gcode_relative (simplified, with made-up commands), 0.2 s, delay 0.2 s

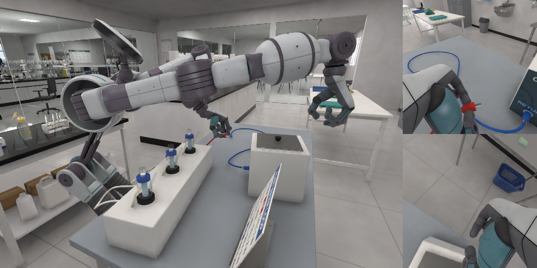R 960 -257 1140, -45 16 -88, 83 -29 -48, 9, tips 24 37 133, 26 79 136, 9 54 93. L 623 -30 991, 27 -36 -90, -68 -73 9, 4, tips 25 -40 133, 27 -73 135, 9 -56 78. Base. Camera 594 -1017 1360, -8 94 -33, 100 8 -2

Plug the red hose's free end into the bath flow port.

T1 G91 G1 X7.3 Y-4.6 Z-32.0 A0.0 B0.1 C-0.4 S9.7
T2 G91 G1 X-1.2 Y-11.2 Z0.4 A0.2 B-0.3 C-1.2 S0.0
